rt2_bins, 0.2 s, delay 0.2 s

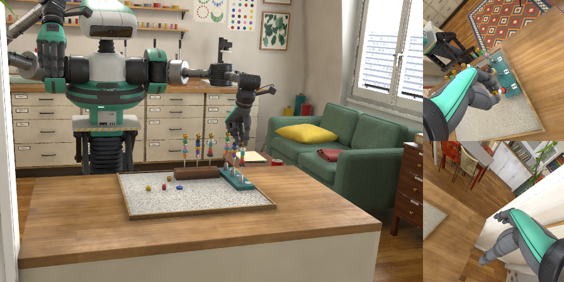R 575 -175 424, 0 0 -100, 100 0 0, 96, tips 15 -12 123, 21 106 124, 4 106 125, -13 107 122, -28 104 102. L 542 432 180, 34 4 -94, 93 13 34, 9, tips 16 -35 124, 24 -60 125, 6 -59 126, -10 -43 56, -22 -41 51. Base. Camera 1923 -144 563, -92 30 -25, 30 95 5

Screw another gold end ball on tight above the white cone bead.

0 128 128 128 128 128 128 0 128 128 128 128 128 128 128 128 128 128 128 128 128 128 128 128 128 128 130 128 143 223 128 131 128 128 127 128 128 126 128 128 128 128 128 128 128 128 128 128
